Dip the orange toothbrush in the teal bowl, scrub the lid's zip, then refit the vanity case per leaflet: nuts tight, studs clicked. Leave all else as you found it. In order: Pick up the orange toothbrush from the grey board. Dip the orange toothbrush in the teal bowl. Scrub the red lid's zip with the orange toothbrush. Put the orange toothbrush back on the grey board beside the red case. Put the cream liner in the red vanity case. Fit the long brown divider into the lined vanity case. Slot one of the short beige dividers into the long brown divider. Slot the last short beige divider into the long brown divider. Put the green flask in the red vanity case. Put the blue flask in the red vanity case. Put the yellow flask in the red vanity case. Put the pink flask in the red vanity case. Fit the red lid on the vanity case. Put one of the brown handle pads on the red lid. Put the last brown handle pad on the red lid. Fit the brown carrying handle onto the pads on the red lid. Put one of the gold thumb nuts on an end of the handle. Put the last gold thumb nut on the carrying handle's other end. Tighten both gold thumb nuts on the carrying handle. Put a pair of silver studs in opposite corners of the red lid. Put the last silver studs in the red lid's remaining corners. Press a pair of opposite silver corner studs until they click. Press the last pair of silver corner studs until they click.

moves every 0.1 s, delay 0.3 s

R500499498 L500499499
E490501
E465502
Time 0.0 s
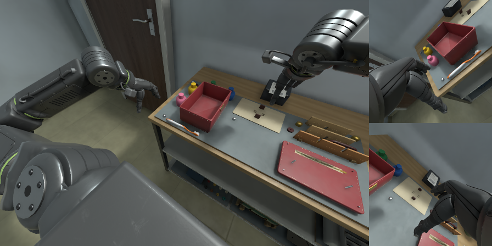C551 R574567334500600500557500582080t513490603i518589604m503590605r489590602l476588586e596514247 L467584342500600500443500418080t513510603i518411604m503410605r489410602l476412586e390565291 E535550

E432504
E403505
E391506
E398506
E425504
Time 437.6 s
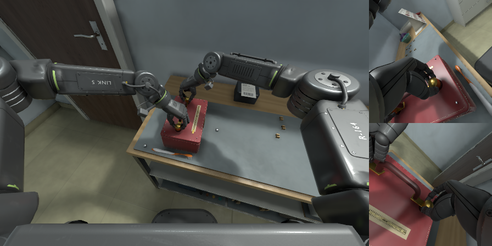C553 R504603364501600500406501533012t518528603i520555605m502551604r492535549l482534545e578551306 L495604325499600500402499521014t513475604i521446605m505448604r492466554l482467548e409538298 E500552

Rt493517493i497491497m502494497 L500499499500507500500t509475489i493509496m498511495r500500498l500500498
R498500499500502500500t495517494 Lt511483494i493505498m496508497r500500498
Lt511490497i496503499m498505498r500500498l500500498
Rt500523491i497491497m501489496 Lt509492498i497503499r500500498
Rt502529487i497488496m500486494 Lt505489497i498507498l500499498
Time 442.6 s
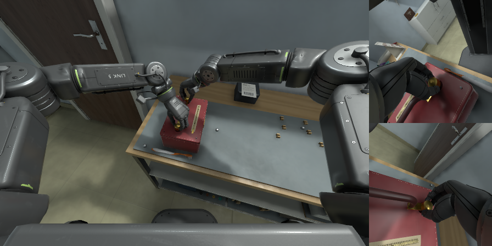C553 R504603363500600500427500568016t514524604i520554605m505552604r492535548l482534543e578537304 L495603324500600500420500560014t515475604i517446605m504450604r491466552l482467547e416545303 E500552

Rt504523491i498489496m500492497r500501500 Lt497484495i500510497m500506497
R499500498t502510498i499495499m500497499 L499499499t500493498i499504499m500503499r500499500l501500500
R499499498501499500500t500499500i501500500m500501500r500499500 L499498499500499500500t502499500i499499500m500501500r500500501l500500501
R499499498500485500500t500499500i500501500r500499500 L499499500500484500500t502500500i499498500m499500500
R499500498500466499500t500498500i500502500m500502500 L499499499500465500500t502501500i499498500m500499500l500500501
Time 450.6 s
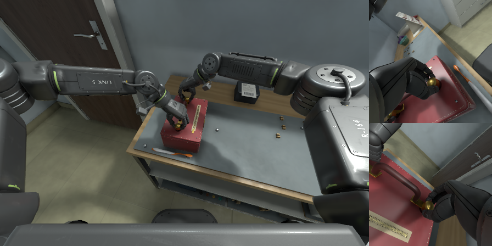C553 R504603363502600500408501538015t514525604i517554605m504552604r492533553l483533548e578548306 L494603325499600501403498526015t516474604i520445605m505448604r492465549l482465544e409539298 E500552

Rt499536480i500479492m501485493r500500498 L500499497500505500500t495486496i499511497m501504498r500499499
Rt497532484i499481493m503488494r500500498l500501498 Lt495485495
Rt495528487i499483494m504490496 Lt495481493i499512496m501505497
Rt497521492i499488496m502492496l500500499 Lt496484495i498509498m500504498
Rt498508498i499496499m500497499l500499500 Lt498495499i499503499m500501499
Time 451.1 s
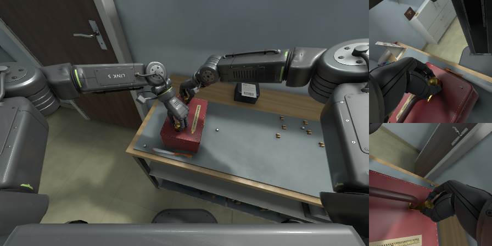C553 R504603363500600500426500568013t518527604i518554605m501549604r492533550l482533545e578536304 L495603325500600500420500560015t519475604i520445605m504450604r492464547l482465543e416545302 E500552

R499498499500501500500t501500500i499501500m499499499r500500501l500499501 L500498498500501500500t500501500i500499500m500499500
Rt501500499i499502500m499500499 L500498498t500502500i500499500m500498500
R500498499500497500500t501500499i499502500m499501499 L500498498500498500500t500502500i500498500m500498500
R500499499500481500500t500499499i500502500m499502500 L499499499500480500500t500502500i500497500m500498500
R500499499500462499500t499495500i500505500m499506500r500500501l500500501 L499499499500461500500t499505500i500494500m500492500r500501501l500501501
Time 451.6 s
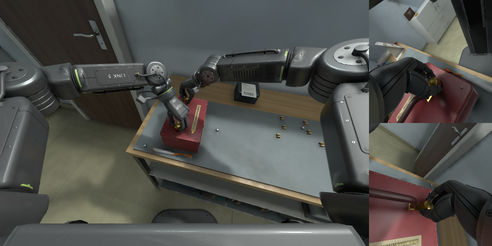C553 R504603363500600500427500568017t517524604i519556605m502551605r492533549l482533545e578536304 L495603324500600500420500560018t520477604i520444605m504449605r492464547l482465543e416545303 E500552

R501499499500448500500t497491500i501507500m501511501r500500502 L499500499500445500500t496507500i500494500m501488500
R500500499500443501500t496496501i501502500m502506501l500500501e479541509 L500499499500441499500t495502500i499500500m501494500r500502505l500502504e483459482
R500500498500456502500t496500501i501498500m503502501r500500502l500500501 L500499498500455499500t495499500i500502500m501499500l500501503
R500500498500474502500i501497500m503499500l500500501 L500498497500475498500r500501503l501501505
Rr500500502l500500501 L500499498500490499500t498499500r500500502
